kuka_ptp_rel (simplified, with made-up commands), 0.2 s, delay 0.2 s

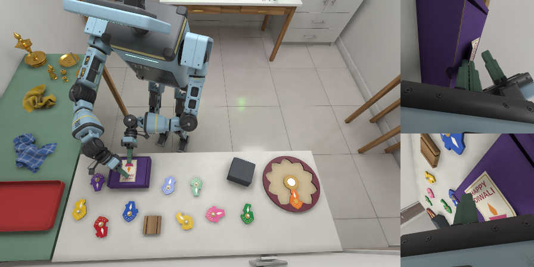R joints 87 6 -67 56 81 -55 -127, 639 69 96, 20 64 -74, -21 -71 -67, 0. L joints 62 8 -75 92 -30 -94 -3, 559 40 73, 90 29 -34, 32 11 94, 0. Torso joints 440. Base. Camera 835 477 1096, -47 -11 -88, -29 96 3

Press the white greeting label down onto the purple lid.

R: PTP_REL {A1 -0.37, A2 -0.12, A3 0.10, A4 -0.50, A5 0.04, A6 0.25, A7 -0.64}
